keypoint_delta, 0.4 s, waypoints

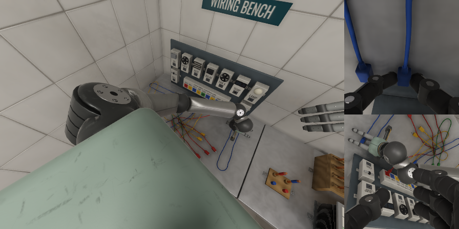R 391 274 162, -25 89 37, -96 -18 -20, 27, tips 0 -23 145, 23 21 146, 0 21 146, -23 21 146. L 420 702 355, 30 86 40, -83 4 55, 12, tips 0 18 145, 23 -100 131, 0 -12 148, -23 -98 134. Base. Camera 1571, 0 84 54, 100 0 0

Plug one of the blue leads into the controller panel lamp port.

R500500500495498498504500500t500500500i500500500m500500500r500500500 L477492467511500492491500505t500478489i500510507m500533480r500508506
